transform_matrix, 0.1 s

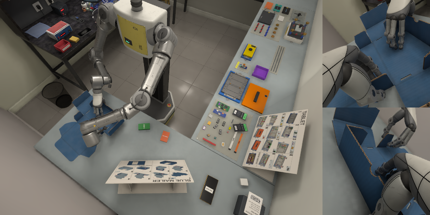R 530 -44 14, 6 3 -100, 85 52 6, 104, tips 8 -13 131, 24 109 136, 7 114 135, -11 113 131. L 691 86 49, -17 2 -98, 6 100 1, 30, tips 15 -28 134, 24 -73 136, 6 -73 136, -11 -74 131. Base. Camera 753 657 1092, -40 -28 -87, -57 82 0
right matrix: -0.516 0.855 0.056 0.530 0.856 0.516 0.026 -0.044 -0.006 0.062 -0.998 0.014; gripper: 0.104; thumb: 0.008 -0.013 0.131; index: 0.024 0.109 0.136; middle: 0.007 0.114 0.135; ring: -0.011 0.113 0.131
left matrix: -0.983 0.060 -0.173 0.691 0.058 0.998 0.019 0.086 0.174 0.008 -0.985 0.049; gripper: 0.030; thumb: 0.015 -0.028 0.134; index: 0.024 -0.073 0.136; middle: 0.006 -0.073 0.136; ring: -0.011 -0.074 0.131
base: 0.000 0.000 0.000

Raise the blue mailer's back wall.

right matrix: -0.521 0.853 0.031 0.529 0.853 0.521 0.024 -0.046 0.004 0.039 -0.999 -0.002; gripper: 0.095; thumb: 0.009 -0.006 0.134; index: 0.025 0.113 0.134; middle: 0.008 0.105 0.138; ring: -0.011 0.114 0.131
left matrix: -0.983 0.060 -0.175 0.692 0.058 0.998 0.018 0.086 0.176 0.008 -0.984 0.048; thumb: 0.014 -0.027 0.134; index: 0.025 -0.073 0.136
